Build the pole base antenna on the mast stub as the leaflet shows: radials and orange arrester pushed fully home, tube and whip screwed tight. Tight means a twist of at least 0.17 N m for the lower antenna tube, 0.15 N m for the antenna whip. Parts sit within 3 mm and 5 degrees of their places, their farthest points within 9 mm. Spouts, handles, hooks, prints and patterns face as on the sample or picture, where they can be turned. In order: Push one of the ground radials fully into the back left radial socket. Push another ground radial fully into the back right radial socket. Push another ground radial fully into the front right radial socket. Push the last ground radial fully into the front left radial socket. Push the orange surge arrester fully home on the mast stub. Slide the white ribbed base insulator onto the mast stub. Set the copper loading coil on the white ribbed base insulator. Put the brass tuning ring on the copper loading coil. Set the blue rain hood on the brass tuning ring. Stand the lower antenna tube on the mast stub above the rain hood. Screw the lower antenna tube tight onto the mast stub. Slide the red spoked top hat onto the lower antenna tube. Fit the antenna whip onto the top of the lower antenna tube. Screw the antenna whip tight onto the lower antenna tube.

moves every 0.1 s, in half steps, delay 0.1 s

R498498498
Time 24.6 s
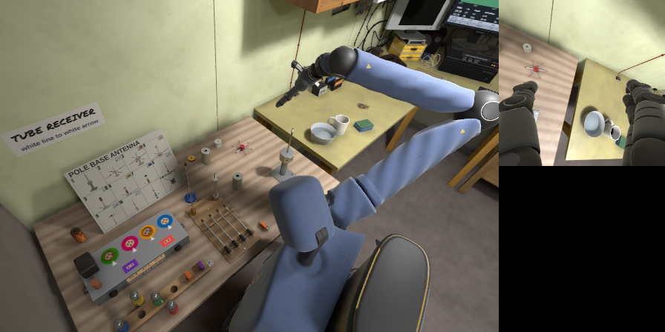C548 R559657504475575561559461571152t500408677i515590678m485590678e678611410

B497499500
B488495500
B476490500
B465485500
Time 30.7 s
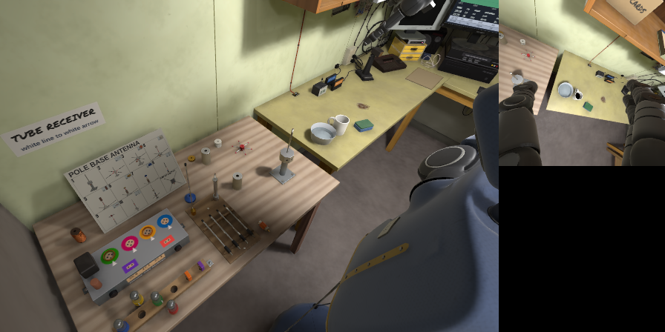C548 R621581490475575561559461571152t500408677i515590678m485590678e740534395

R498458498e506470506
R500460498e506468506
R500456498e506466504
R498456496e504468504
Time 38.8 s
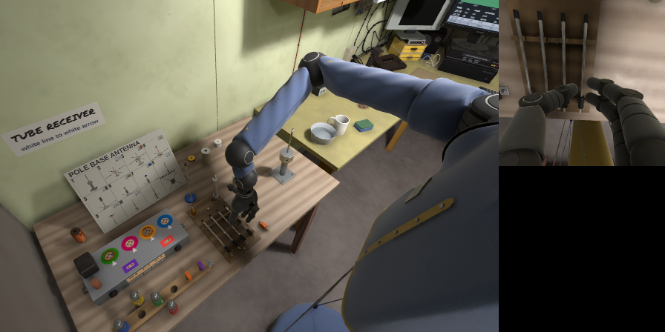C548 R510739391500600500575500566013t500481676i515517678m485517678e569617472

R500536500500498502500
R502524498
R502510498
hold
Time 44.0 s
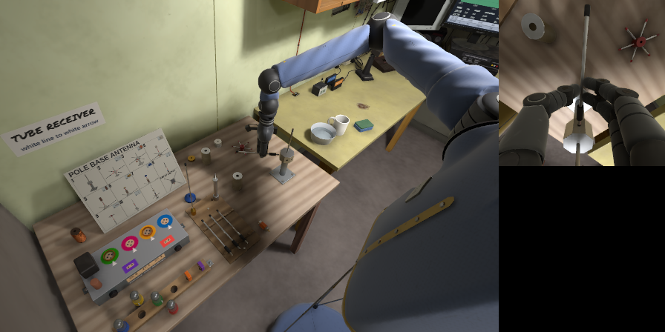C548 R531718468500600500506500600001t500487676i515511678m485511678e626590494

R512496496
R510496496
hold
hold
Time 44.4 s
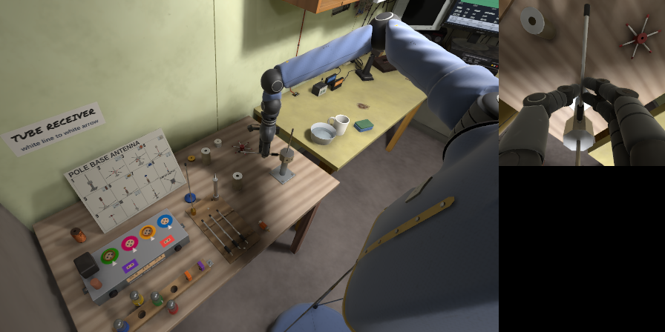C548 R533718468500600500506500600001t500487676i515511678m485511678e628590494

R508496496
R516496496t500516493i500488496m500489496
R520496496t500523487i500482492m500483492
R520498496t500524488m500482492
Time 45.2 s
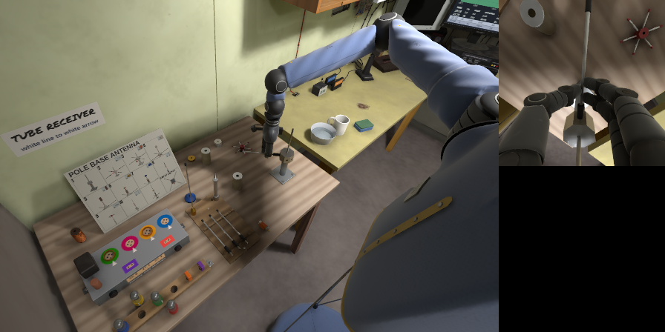C548 R537718468499600500506500600000t500489676i515510678m485510678e633590494

hold
R510496496t500512495i500490496m500490496
R508496498t500501500i500499500m500500499
R504496498t500498500i500501500m500501500
R500494498t500498500i500503500m500503500
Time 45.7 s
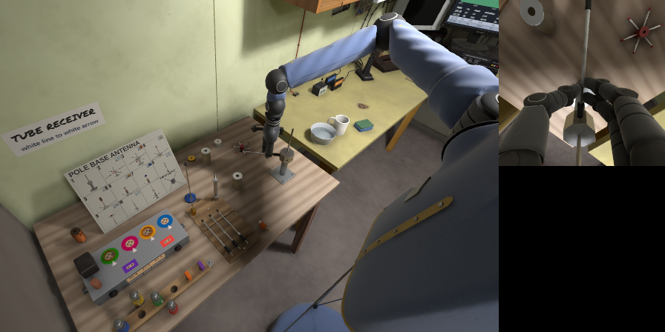C548 R537718468500600500506500600001t500488676i515511678m485511678e633590494

R496472494t500498499i500504499m500504500
R492452484500504500500t500498499i500504500m500504500
R476458448500514500500i500504500m500504500
R461478410500524500500t500498500e434498495
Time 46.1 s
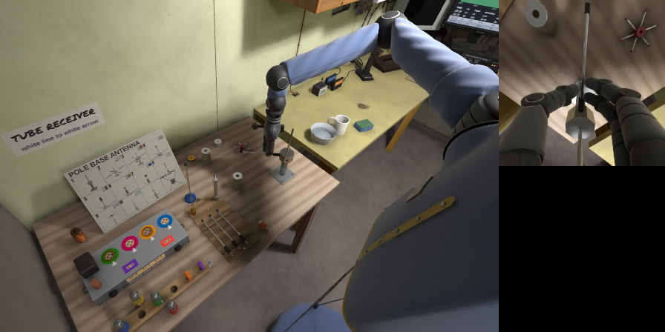C548 R538714467500600500507500600007t500485676i515514678m485514678e633588494

R453498392502528500500t500498501e416504493
R451514390500530500500
R455526388498530500500
R457528392500530500500
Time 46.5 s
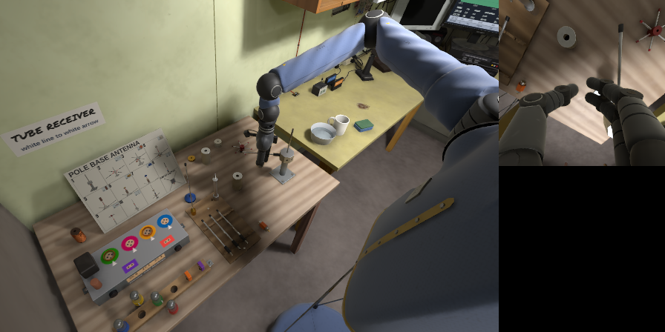C548 R528712445500600501527499596012t500482676i515517678m485517678e616589492

R457534394500530500500
R455538392498530500500e404532471
R455538392500528502500e392508463
R457536394500528502500e394510457
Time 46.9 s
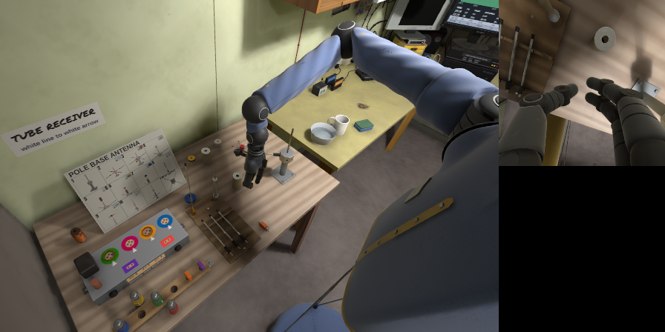C548 R518720422501600500549499587013t500482677i515517678m485517678e593597487

R457538394500528500500
R459538398500528500500
R465532410500526502500
R471526424498522502500
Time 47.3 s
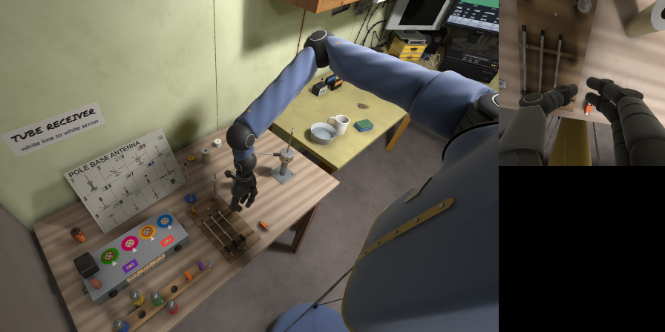C548 R509728402501600501564499577013t500482677i515517678m485517678e569603475

R477520440498516502500
R482512456500510502500
R492506474
R498500490500502500500
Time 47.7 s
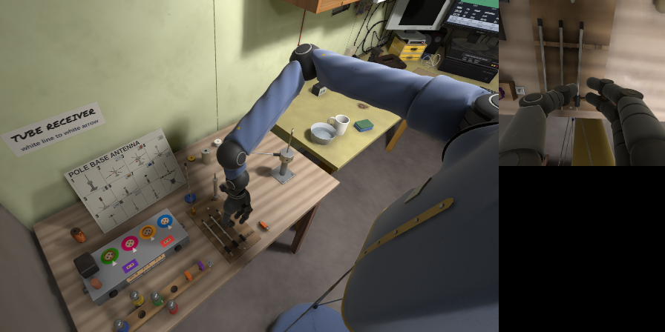C548 R503734387501600500575499566013t500482677i515517678m485517678e559610468

hold
hold
hold
hold
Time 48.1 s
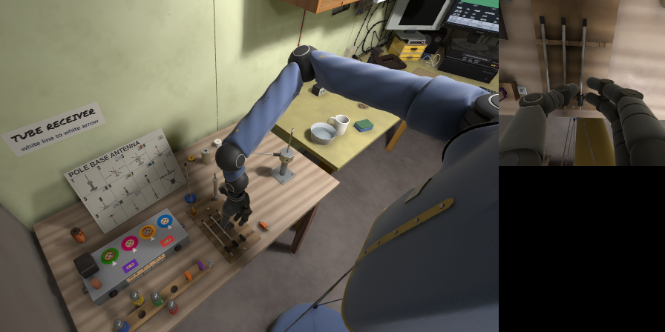C548 R502735386501600500576499565013t500482677i515517678m485517678e558610467

R500514498
R500530498
R500540500500498502500e504524496
R500542500e504524496
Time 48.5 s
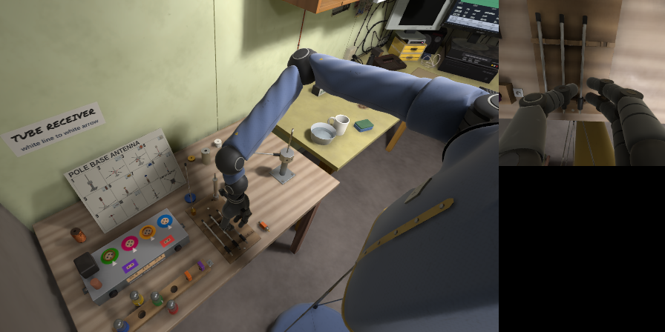C548 R502739386501600500576499565013t500482677i515517678m485517678e559612467

R502534498
R500524498
R500510496
hold
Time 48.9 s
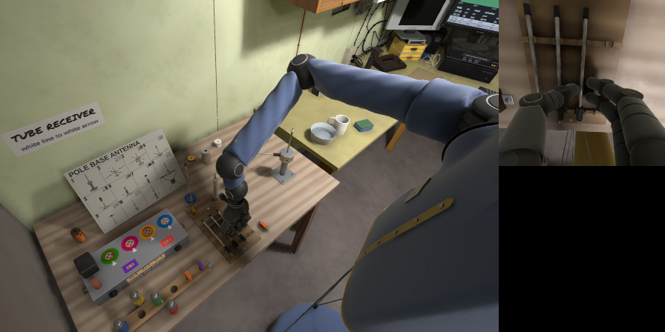C548 R502746386500600500575500566013t500482677i515517678m485517678e559617466

hold
R500498498
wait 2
Rt500505500i500495500m500494500
hold
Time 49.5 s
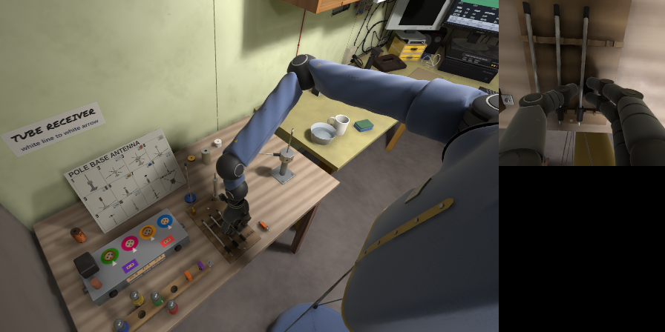C548 R502747386500600500575500566013t500482677i515517678m485517678e559617466

Rt500505500i500495500m500494500
Rt500505500i500494500m500494500
Rt500501500i500494500m500499500
Rt500502499i500498499m500497499
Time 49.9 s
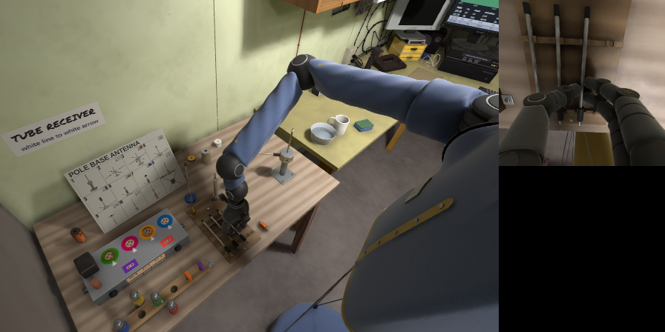C548 R502746386500600500575500566003t500487677i515512679m485512679e559617466

Rt500506497i500497497m500495497
Rt500510495i500494496m500492496
Rt500511496i500493497
Rt500510496
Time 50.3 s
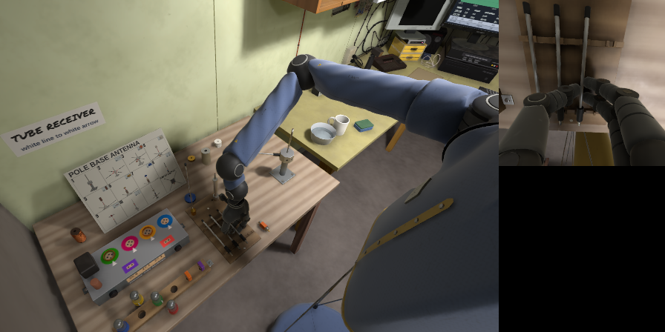C548 R502747386500600500575500566001t500487676i515511678m485511678e559617466

hold
Rt500509496m500492497
hold
R500482498
R500456498
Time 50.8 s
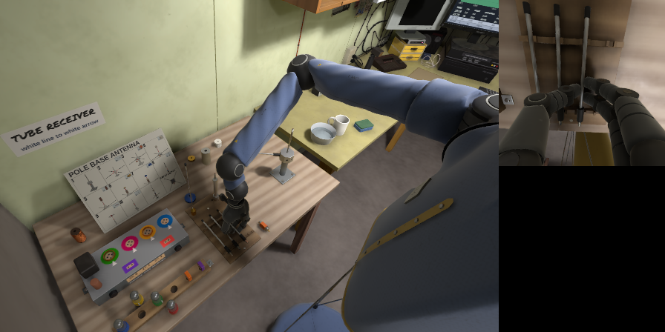C548 R502747386500600500575500566000t500488676i515511678m485511678e559617466

R500424498
R500396498
R504384510500502500500
R510384532500506498500e530416532
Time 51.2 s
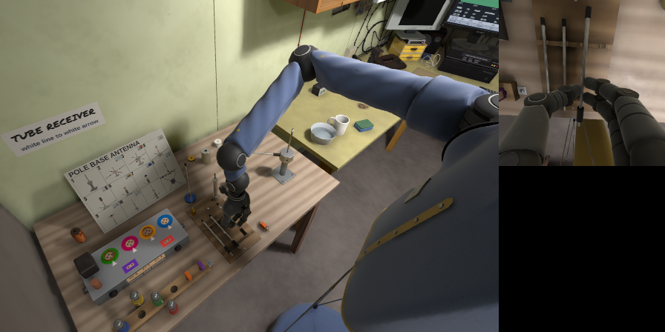C548 R502732386499600500575501566000t500488676i515511678m485511678e559608468

R521404560500512498500
R531434590500516498500
R537466608500518498500e592446551
R539484618500520498500e592444545
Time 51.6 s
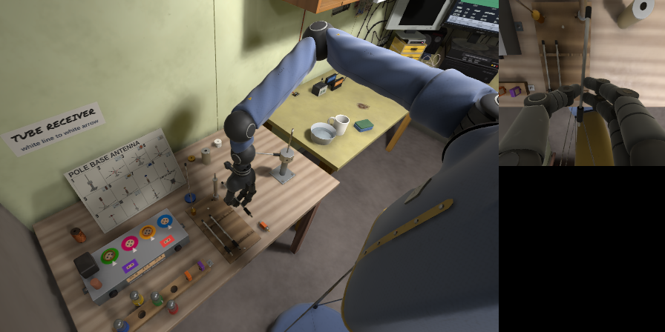C548 R507712399499600500580501560000t500488676i515511678m485511678e571593477

R539494614500520500500e600468543
R541498616502520500500e606488541
R541500614502520498500e602496535
R541498614502520498500e600498531
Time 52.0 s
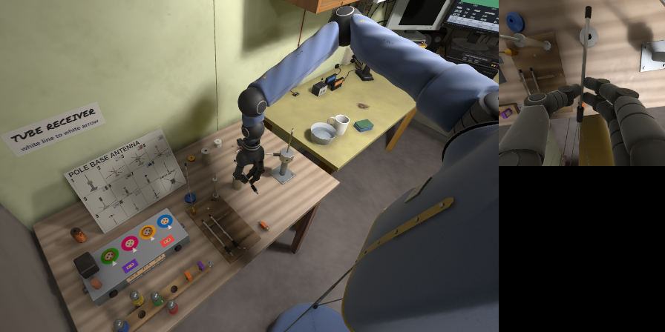C548 R515710425499600500588500547000t500488676i515511678m485511678e593585487

R541498616502520500500e600498525
R541496616502520500500e596496521
R539498614500520500500e584498513
R539496616502520500500e580498511
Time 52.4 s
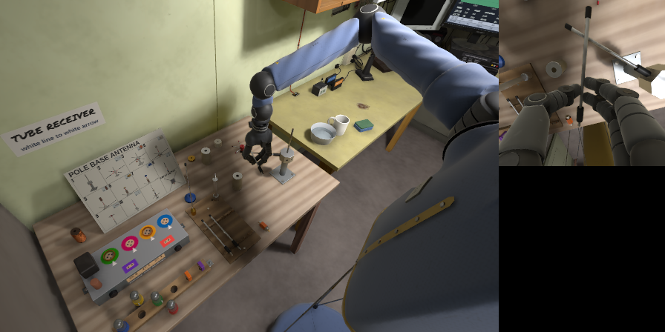C548 R524710451500600500594500533000t500488676i515511678m485511678e614584492

R545498614502520500500e576500507
R551502610502520500500e574504505
R559506606502520500500e574508503
R567508601502520500500e574506501
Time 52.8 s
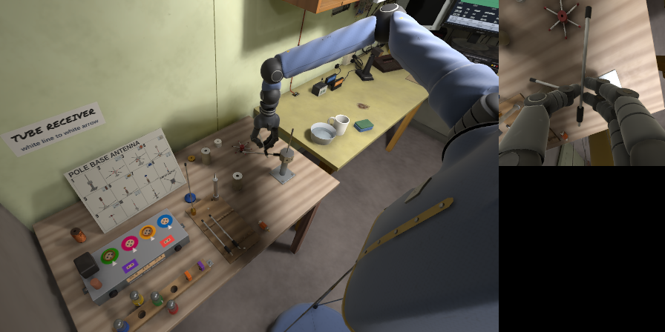C548 R533711477500600500598500518000t500488676i515511678m485511678e632583494

R577516593502520500500e576510499
R583522583502520500500e574514499
R582520559502518500500e572522495
R578518527502516500500e568524493
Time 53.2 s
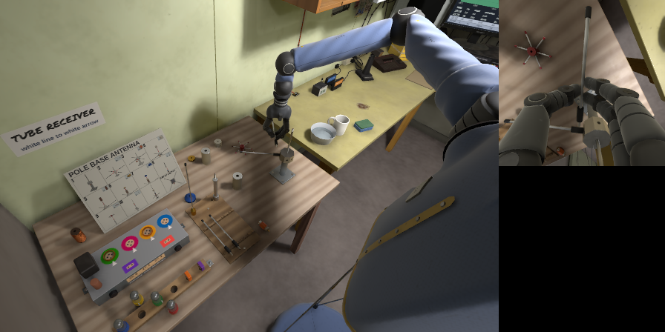C548 R550715498500600500600500503000t500488676i515511678m485511678e648585494

R556514492502512500500
R526504468
R506498466502502498500
hold
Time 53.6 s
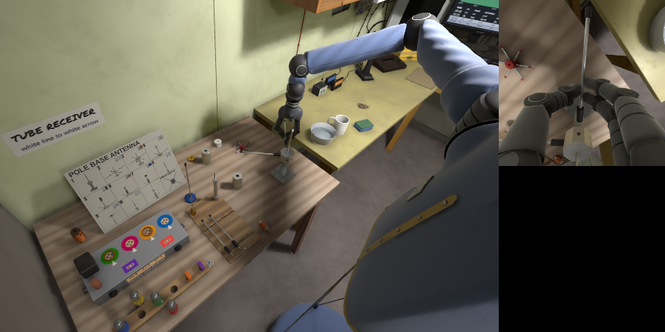C548 R562718499499600500600501494000t500488676i515511678m485511678e660588492

R498498494
R500498496498500500500
hold
hold
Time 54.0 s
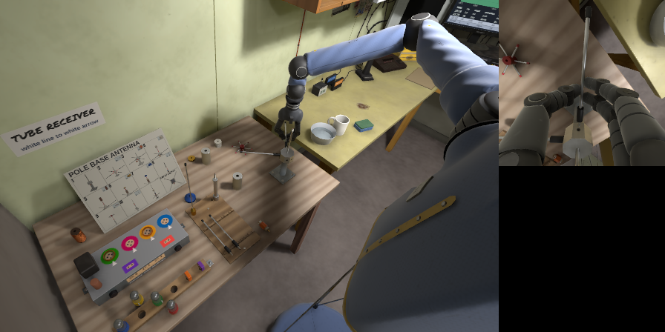C548 R562719497500600500600500494000t500488676i515511678m485511678e660588492

hold
hold
hold
R500496498
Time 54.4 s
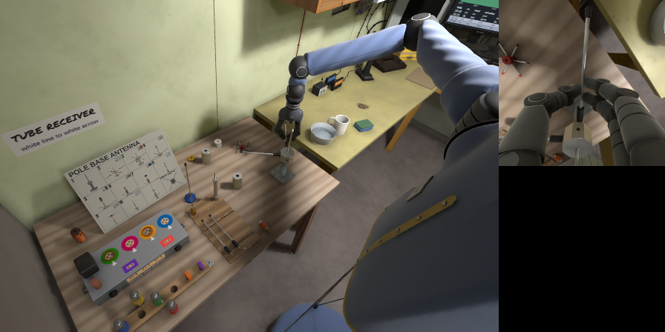C548 R562719497500600500600500494000t500488676i515511678m485511678e660588492

hold
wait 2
R498496494
R496496490502498502500
R496498488
